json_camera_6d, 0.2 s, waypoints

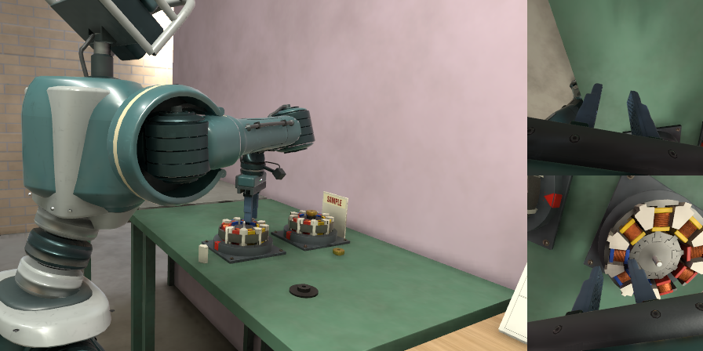R -36 114 1211, -5 98 18, -31 15 -94, 35. L -262 28 1347, -4 99 16, 99 2 17, 35. Base. Camera 1206, 5 -99 -16
{"right": {"position": [-0.036, 0.114, 1.211], "rotation": [0.950, 0.104, -0.295, -0.309, 0.155, -0.938], "gripper": 0.035}, "left": {"position": [-0.262, 0.028, 1.347], "rotation": [-0.163, -0.165, 0.973, 0.986, 0.018, 0.168], "gripper": 0.035}, "base": [0.000, 0.000, 0.000]}

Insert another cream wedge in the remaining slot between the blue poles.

{"right": {"position": [-0.034, 0.104, 1.206], "rotation": [0.951, 0.104, -0.292, -0.305, 0.155, -0.940], "gripper": 0.035}, "left": {"position": [-0.257, 0.026, 1.336], "rotation": [-0.133, -0.164, 0.977, 0.990, 0.023, 0.138], "gripper": 0.035}, "base": [0.000, 0.000, 0.000]}
